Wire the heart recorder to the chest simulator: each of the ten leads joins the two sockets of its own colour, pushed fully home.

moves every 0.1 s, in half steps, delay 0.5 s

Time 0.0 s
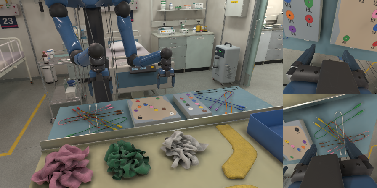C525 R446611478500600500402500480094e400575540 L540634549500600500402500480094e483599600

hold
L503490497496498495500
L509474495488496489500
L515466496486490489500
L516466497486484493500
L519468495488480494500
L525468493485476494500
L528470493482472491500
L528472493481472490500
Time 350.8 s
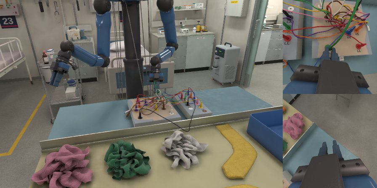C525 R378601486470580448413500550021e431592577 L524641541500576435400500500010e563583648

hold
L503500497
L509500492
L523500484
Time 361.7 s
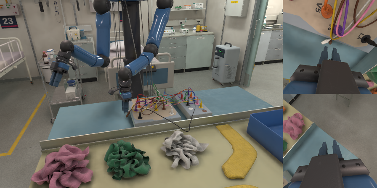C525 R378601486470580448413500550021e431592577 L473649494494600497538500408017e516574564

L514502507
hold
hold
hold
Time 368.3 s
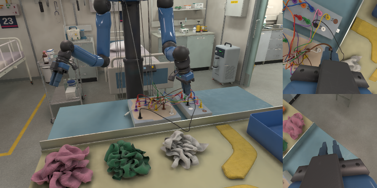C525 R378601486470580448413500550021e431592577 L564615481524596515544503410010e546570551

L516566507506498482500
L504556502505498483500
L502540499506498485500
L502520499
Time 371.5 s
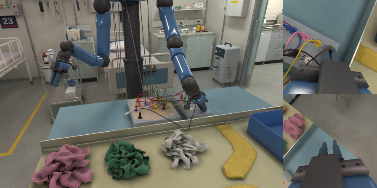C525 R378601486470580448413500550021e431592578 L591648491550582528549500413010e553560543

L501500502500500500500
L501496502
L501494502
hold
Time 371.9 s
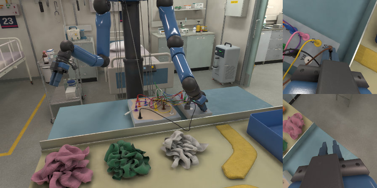C525 R378601486470580448413500550021e431592578 L591648491549582528550500413010e553559542

hold
L500496500500500497511
L500498500
hold
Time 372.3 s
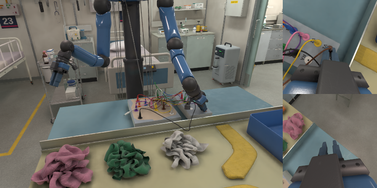C525 R378601486470580448413500550021e431592577 L591648491549582529550500413010e552563545

L497498500
L489498496
L481494490
L481478490500502503500
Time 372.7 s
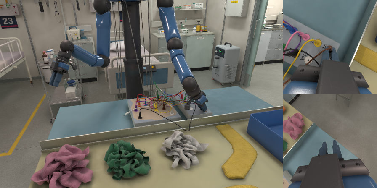C525 R378601486470580448413500550021e431592577 L591648491549582528550500413010e552563545

L484462493499504506500
L482452497498506510500
L469436494495508517500
L451430491495510522519
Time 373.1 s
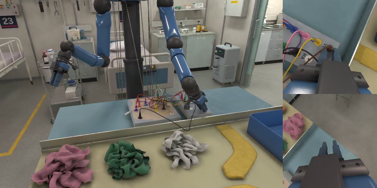C525 R378601486470580448413500550021e431592577 L590647491550582528550500413021e552561544

L431432484495512522500
L415442481496512524500
L403456479495512525500
L395468479495512525500
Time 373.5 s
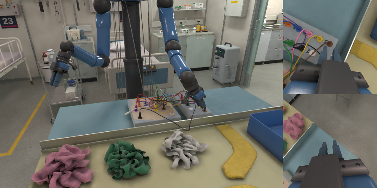C525 R378601486470580448413500550021e431592577 L585638488546585525546501411021e550567549

L392480482495512525500
L390490482495512525500
L390498482493512523500
L390506482493512523500
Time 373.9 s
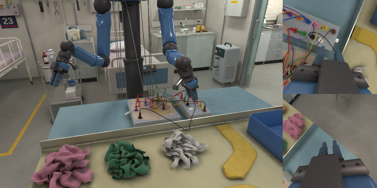C525 R378601486470580448413500550021e431592577 L569624485532593518538505407040e547572554

L388512483495512525500
L389516485495512525500
L391522486495512525500
L393528489493512526500
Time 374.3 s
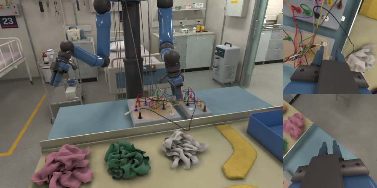C525 R378601486470580448413500550021e431592577 L548620481517598512529506404040e541571553

L396534492492512525500
L404538496492512525500
L416540501492512525500
L434540508493512523500
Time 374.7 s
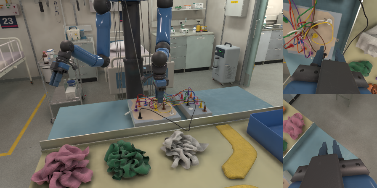C525 R378601486470580448413500550021e431592577 L520623476498600506517506402040e534570552

L455538514493512523500
L473528514495508519500
L491512508498504510500
hold
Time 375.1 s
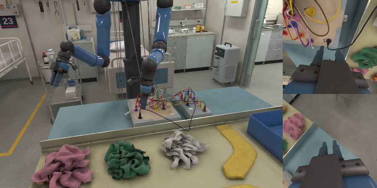C525 R378601486470580448413500550021e431592577 L498631475480598502507503400040e529568551

hold
hold
L491502518
L482502535
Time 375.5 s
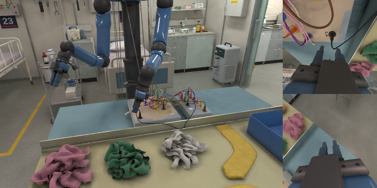C525 R378601486470580448413500550021e431592577 L488638477466594500499500400040e528570554

L478504546
L477506547
L477510547
L477512547
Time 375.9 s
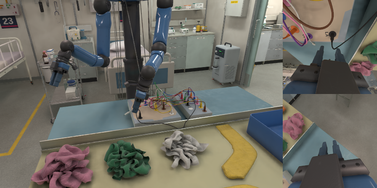C525 R378601486470580448413500550021e431592577 L488638478466594500499500400040e528570554

L477512542
L482512535
L489508522
hold
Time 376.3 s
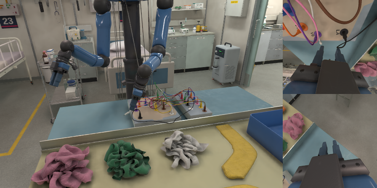C525 R378601486470580448413500550021e431592577 L483639488466594500499499400040e528577562

hold
L502500499
hold
hold
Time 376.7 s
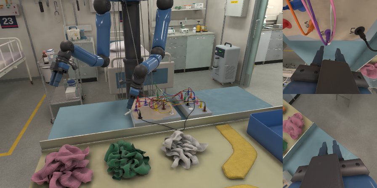C525 R378601486470580448413500550021e431592577 L479642496466594500498500400040e528581570

L496502501502500499482
L490508500
L486514501
L481520502499502498500
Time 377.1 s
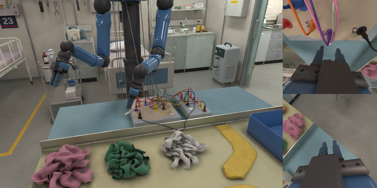C525 R378601486470580448413500550021e431592577 L479642497466594500498500400040e528582571

L483524501
L487526500500502497500
L494528499
L498528501
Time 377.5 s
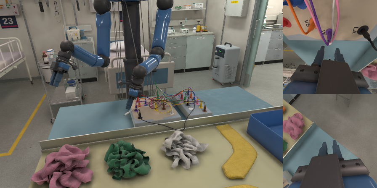C525 R378601486470580448413500550021e431592577 L478643497466594501499500400036e527581570

L498522501
L500514500
L500508500
hold
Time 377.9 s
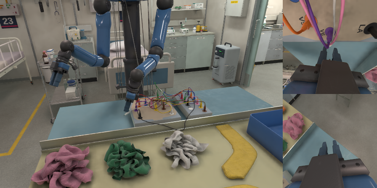C525 R378601486470580448413500550021e431592577 L474649497468595501497500400022e525580568

hold
L501500502500500500478
hold
L500500500
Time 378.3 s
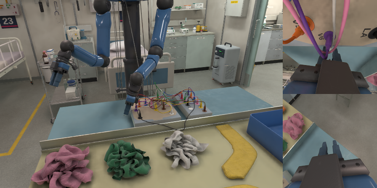C525 R378601486470580448413500550021e431592577 L474654497468595501497500400022e524579567

hold
hold
hold
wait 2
L489492493500494503500
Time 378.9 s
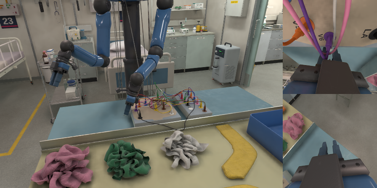C525 R378601486470580448413500550021e431592577 L474654497468595501497500400018e524579567

L477482485498486507500
L467474475498482510500
L458468467497480513500
L454466460497480513500
L455468454497480513500
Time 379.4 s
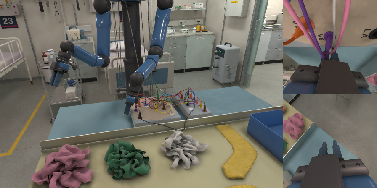C525 R378601486470580448413500550021e431592577 L474654497468595501498500400010e524579567

L454470450496480514500
L454472450496480514500
L455476449497478513500
L457480450497478513500
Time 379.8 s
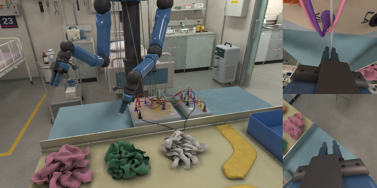C525 R378601486470580448413500550021e431592577 L466648491460592494512499401010e522577565

L461484459497482513500
L471490467498486510500
L485496481498492504500
L496498495498496501500
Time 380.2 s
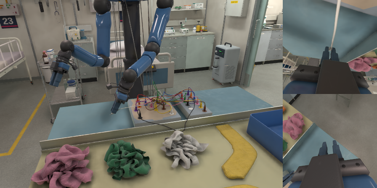C525 R378601486470580448413500550021e431592577 L456641479453587486527499404010e518571559

hold
hold
L508484501503500497500
L518468500505500493500
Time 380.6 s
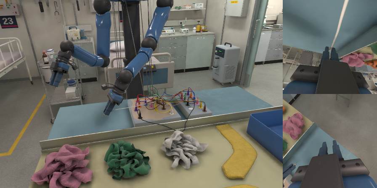C525 R378601486470580448413500550021e431592578 L448639471449583478539500408010e513562551

L535458502508498488500
L552450504512496483500
L573448507512494480500
L589448510512494480500
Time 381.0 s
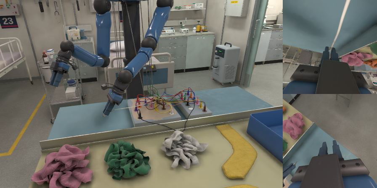C525 R378601486470580448413500550021e431592577 L448639471449583477540500409010e512562551

L598454513512494480500
L604462513511494478500
L608470515509494477500
L610476518509494477500
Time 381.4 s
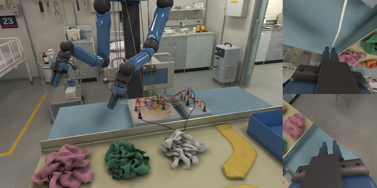C525 R378601486470580448413500550021e431592577 L458628471458589482543502410010e515566553

L612480520508494478500
L612486520507494477500
L613490521507494477500
L614496523505494478500
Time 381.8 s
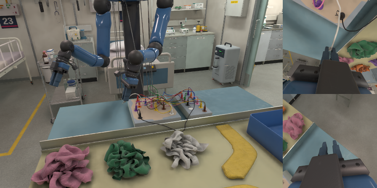C525 R378601486470580448413500550021e431592577 L480619474473596487547502412010e522570556

L613502521506492479500
L613506524508492478500
L611510525511494478500
L610516527512492477500
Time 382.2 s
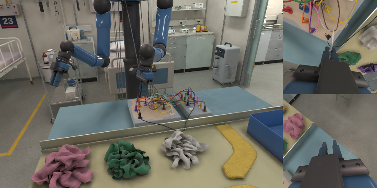C525 R378601486470580448413500550021e431592577 L504615478490599492552498414010e529574558

L608520531514492479500
L606524535515492480500
L606528538518492480500
L600532540520494481500
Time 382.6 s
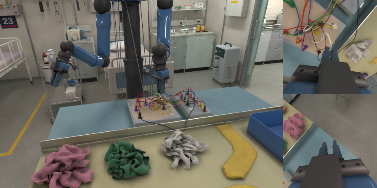C525 R378601486470580448413500550021e431592577 L529615484506600497556494417010e535577562

L591540542525494483500
L578548539525492483500
L549556525523494481500
L519562510520496481500
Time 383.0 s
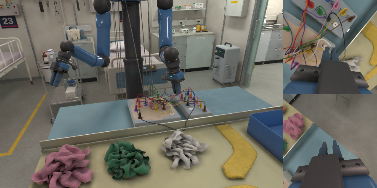C525 R378601486470580448413500550021e431592577 L550619490519598506560493420010e541579564

L504556505516496482500
L500540503511496486500
L498520501
hold
